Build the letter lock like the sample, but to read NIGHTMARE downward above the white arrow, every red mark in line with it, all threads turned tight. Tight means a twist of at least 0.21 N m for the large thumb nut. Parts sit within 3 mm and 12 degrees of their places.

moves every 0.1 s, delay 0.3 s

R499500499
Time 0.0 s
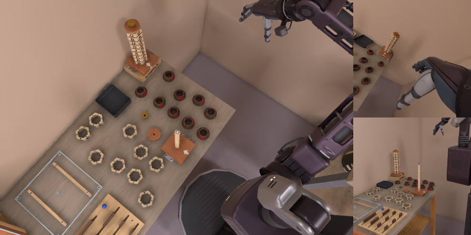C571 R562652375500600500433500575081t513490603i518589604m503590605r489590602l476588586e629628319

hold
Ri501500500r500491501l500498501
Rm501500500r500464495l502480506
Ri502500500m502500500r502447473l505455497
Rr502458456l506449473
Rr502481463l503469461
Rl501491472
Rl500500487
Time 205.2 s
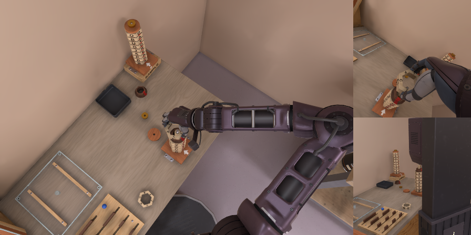C571 R505693310488598484420500560053t512506605i520572606m506572606r491536547l482535543e589623287

R499500499500500499500
hold
hold
R498511500e500509503
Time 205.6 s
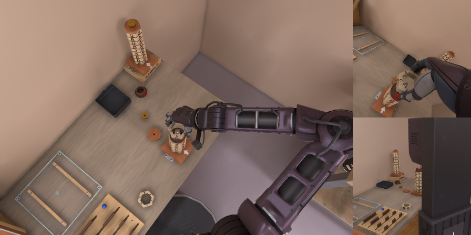C571 R506693310488598485421500561053t512506605i520572606m506572606r491536547l482535543e589623286

R498521501e498517506
R498526501e499521506
R499523500500499500500e499520504
R499519500e500515503
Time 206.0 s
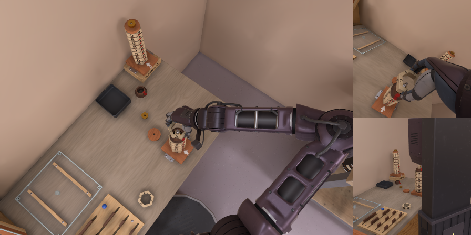C571 R506696310489598484421501561053t512506605i520572606m506572606r491536547l482535543e588626288

R499516499501499500500e500512502
R499509499t502516498m499491498e500507501
hold
hold
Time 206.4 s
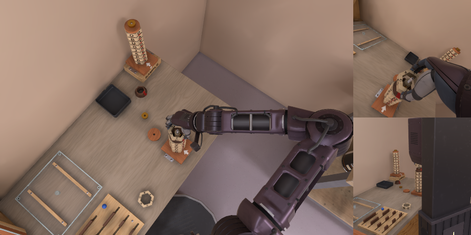C571 R506704311489598484420501560053t512506605i520572606m506572606r491536547l482535543e587632290

hold
R499501499499498501500
R499503499499497502500e501504499
R499506499
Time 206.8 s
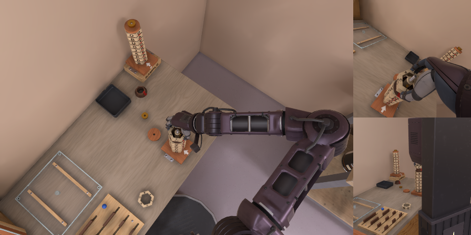C571 R506706311489598485420500560053t513506604i520572606m505572605r491536547l482535543e587633290

R499509499t500516499
R499507499
hold
hold
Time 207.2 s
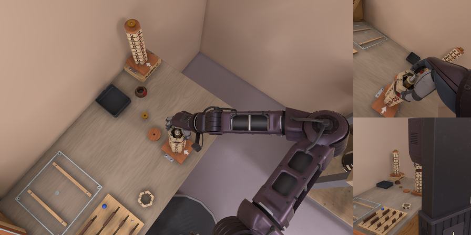C571 R506708311488598484418499558053t513506604i520572606m505572605r491536547l482535543e587635290

hold
R499505499500501500500e502508499
R499510498500502500500t500512499i500495499m500494499
R500510498t500504500i500498500m500498500
Rt500499500i500501500m500501500
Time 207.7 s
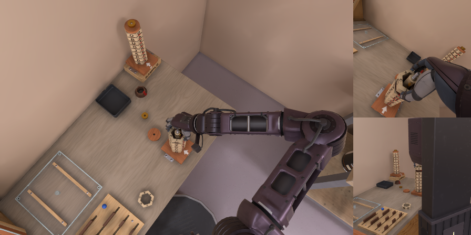C571 R506709311488598484418499558053t513506604i520572606m505572605r491536547l482535543e587635290

Rt500497500i500503500m500503500
Rt500495500i500505500m500505500
Rt500493500i500507500m500507500r500500501l500500501
Rt500496500i500504500m500505500r500498505l500498505
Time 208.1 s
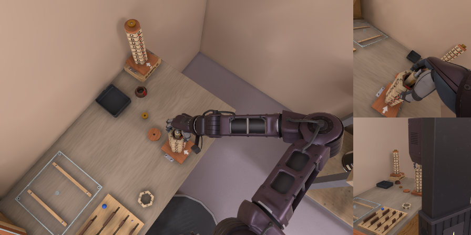C571 R506712311487598484419499559056t513504604i520573605m505573605r491536547l482535543e588638290

Rm500502500r500499504
R500497501l500500502
R503485507r500500502l501500501e506497494
R508474516500499499500l501500502e511494490
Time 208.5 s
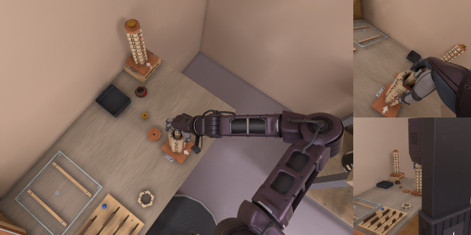C571 R506712310487598484419499559069t513498604i520580606m505580605r491534550l481533546e588638290

R514474530500497499500l501499502e508499492
R517483540500495499500t500506500i500496500m500495500r500500503l500500502e503502497
R516491541500495500500
R512495533500496500500t500506500i500496500m500495500
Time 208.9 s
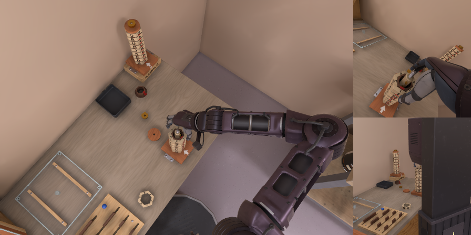C571 R508706315488598484419500558068t513499604i520580605m505580605r491534553l482533549e590637287

R507497519i500496500m500496500
R502499506500499500500t500505500i500498500
Rt499501500i500498500
R499500498
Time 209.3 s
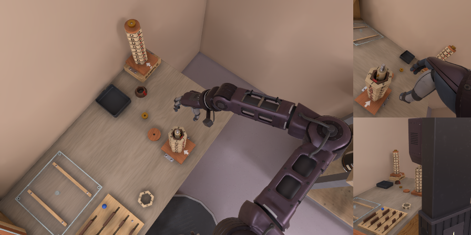C571 R514702329489598482416500554057t513505604i520575605m505574605r491534555l482533550e589638288

hold
B500498503
B501491511
B502481522
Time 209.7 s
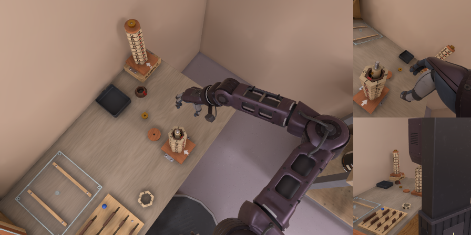C571 R515702330489598482415500553053t512507604i520573605m505572605r491534555l482533550e589638288

B504470535
B505461545
B507453554
B507448560
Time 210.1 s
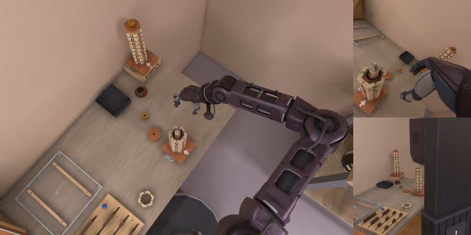C571 R513702333490598482413500548053t512506604i520573605m505572605r491534555l482533550e590638296

B508445565
B509443568
B509443568
B509445565
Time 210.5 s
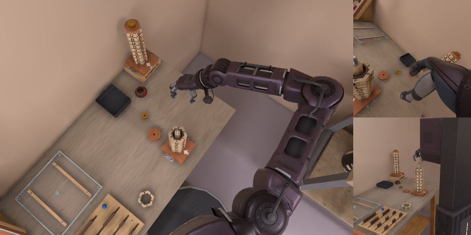C571 R509702344493598480406500533053t512506604i520573605m505572605r491534555l482533550e591638320

B507449560
B506456552
B505463544
B504472533
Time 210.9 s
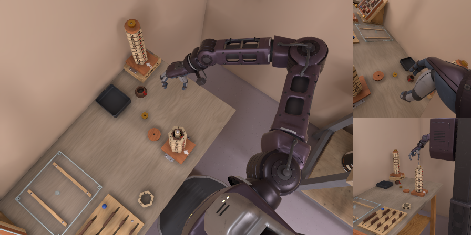C571 R502702354496598479401500517053t512506604i520573605m505572605r491534555l482533550e588638340

B502482521
B501492509
hold
hold
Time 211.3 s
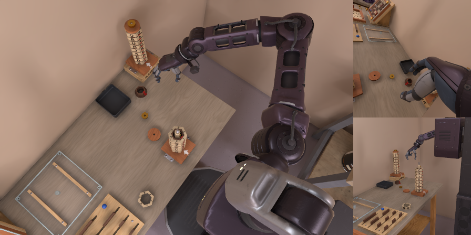C571 R496702360499598479400500505053t512506604i520573605m505572605r491534555l482533550e581638360

hold
hold
hold
hold
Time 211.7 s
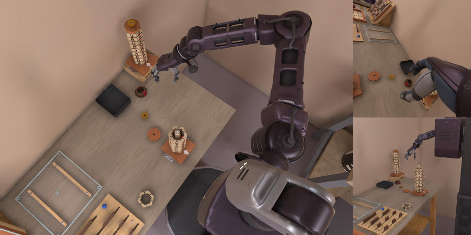C571 R496702360499598479400500505053t512506604i520573605m505572605r491534555l482533550e581638361

hold
hold
R492511502500503500500
R483523507500507500500
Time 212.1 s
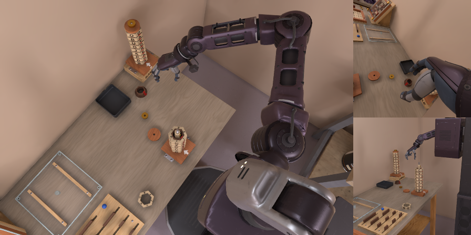C571 R496702360499598479400500505053t512506604i520573605m505572605r491534555l482533550e582638361

R475534510501510500500
R472538512501512500500
R470540512501512500500
R471541512501512500500
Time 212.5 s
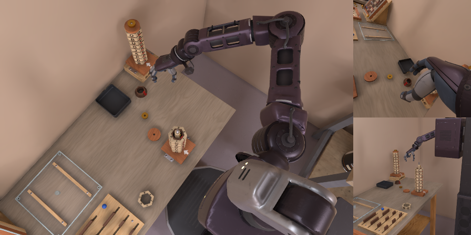C571 R491710363498598479401500512053t512506604i520573605m505572605r491534555l482533550e575640362

R470541512501513500500
R471541512501513500500
R471541512501513500500
R472541512501512501500
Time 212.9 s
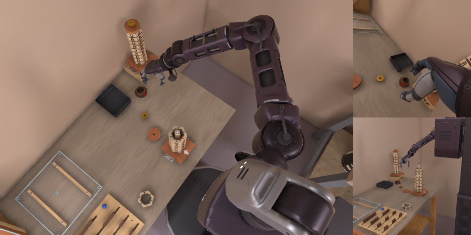C571 R479726368495598480404501528053t512506604i520573605m505572605r491534555l482533550e559646363

R474540512501511501500
R478538510501509500500
R484533508502507500500
R490528505501505500500
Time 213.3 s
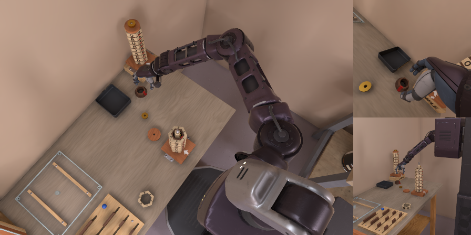C571 R468742373492598482410500543053t512506604i520573605m505572605r491534555l482533550e544658358

R495516503
R499507500
hold
hold
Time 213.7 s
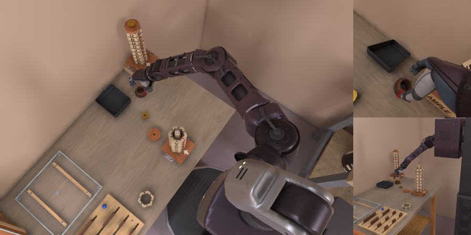C571 R463753375491598482413501549053t512506604i520573605m505572605r491534556l482533550e537669352

hold
R500509500501500500500
R500518501t500505500i500495500m500495500
R500520499
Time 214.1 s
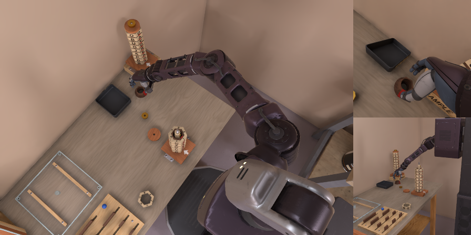C571 R464753375491598483413500549053t512506604i520573605m505572605r491534556l482533550e537669352

R500514499t500505500i500496500m500496500
Rt500504500
R501502499t501509499i500496499m500496499r500500498l501500498
Rt500502500i500498500m500498500r500499500l501500500
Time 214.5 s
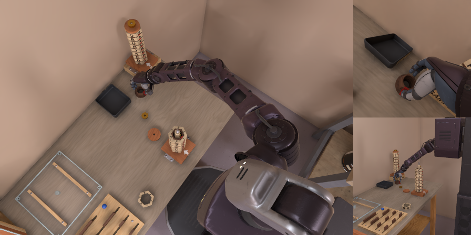C571 R463760375491598483413500549044t512511604i520568605m505568605r491534556l482533550e535677347

Rt500504500i500495500m500495500
Rt500502500i500498500m500498500r500500501
Rt501510499i500496500m500496499r500501498l500500499
Rt501518496i499494499m500494498r500500497l500500498
R500496499t501518496i499493499m500493498
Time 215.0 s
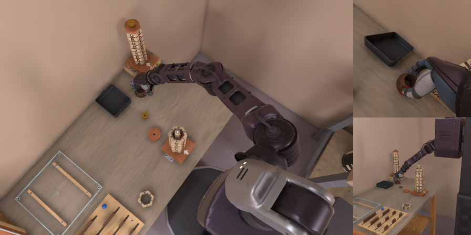C571 R464761376491598484413500549038t513514604i520565605m505565605r491533555l482533550e535678347

R499482498t501518496i499490499m500491498r500500498l501500498
R499467496i499490498r500500498l501500498
R502465490r500500498
R505472484499501500500r500500498l500500498
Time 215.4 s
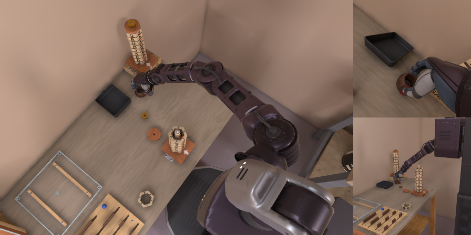C571 R464760375491598484413500549035t513517604i520565605m506565605r492533553l482533548e535678347

R505477481e517481512
R503476481r500500498l500500498e520490510
R503471474500502500500e523491509
R504465465
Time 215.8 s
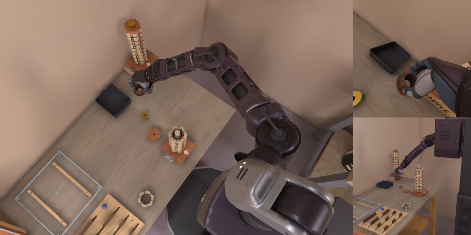C571 R464747371490598483413500550035t513517604i520564605m506564605r492533550l482533545e540662356

R506459458500503500500
R506459455500502500500m499491498r500501499l500501499
R506459454500502500500
R506460454500502500500
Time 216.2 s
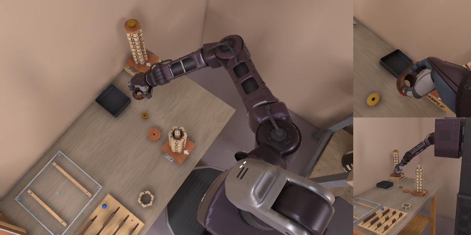C571 R466734359490598484415500552035t513517604i520564605m506564605r492533549l482533544e549659359

R506460453499503500500
R506462453i500491499r500501499l500501499e494487502
R506462453499502499500
R506462453500502499500e481481500
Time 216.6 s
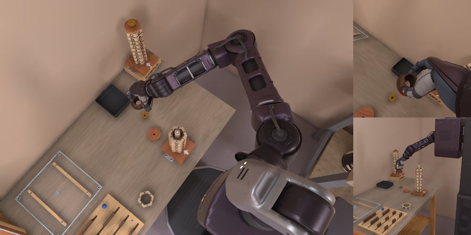C571 R468718342489598485417499556035t513517604i519564605m505564605r492534548l482534543e553656361

R506461452500502499500e476480498
R506461451500502499500r499501500e467468495
R506464455499502499500e465461493
R506468460500502499500e466455490
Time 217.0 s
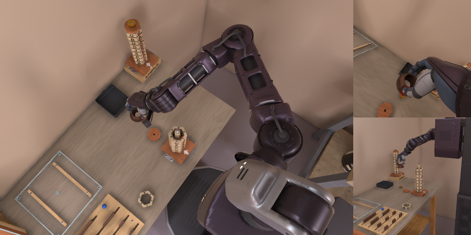C571 R470703325488598485419499558035t513517604i520564605m505564605r492535547l482535543e546649361

R505474467e470460486
R504479473500501499500e476465487
R502487483e486477491
R501493491e493488495
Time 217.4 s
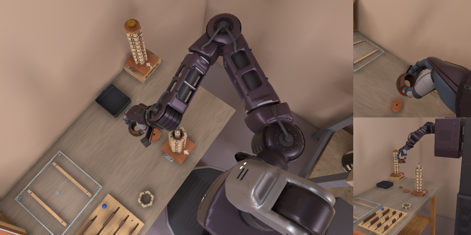C571 R473690309488598485421499561035t513517604i520564605m505564605r491536547l482535543e533633357

R500499497
hold
hold
hold
